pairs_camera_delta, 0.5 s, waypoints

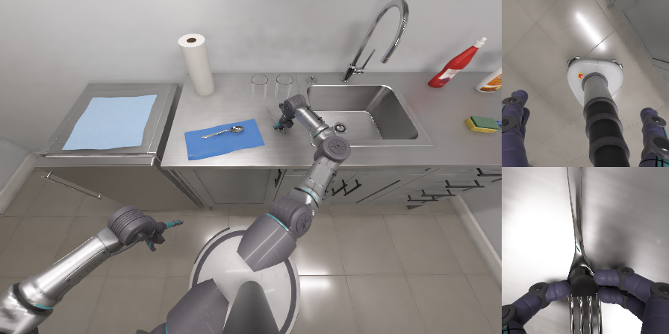R 137 -184 772, -12 24 96, 90 -39 21, 17, tips 0 -16 84, 8 11 84, -8 14 84. L -254 205 505, 0 48 88, 70 -63 34, 83, tips 0 50 96, 8 -49 97, -8 -49 97. Camera 594, 0 -48 -88

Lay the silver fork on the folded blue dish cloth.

R: position x=+0 y=-16 z=-28 rotation rx=+0.0 ry=-0.3 rz=-0.6 grip=-15 thumb thumb_x=+0 thumb_y=+5 thumb_z=-2 index index_x=+0 index_y=-3 index_z=-2 middle middle_x=+0 middle_y=-4 middle_z=-2 | L: position x=+0 y=+0 z=+0
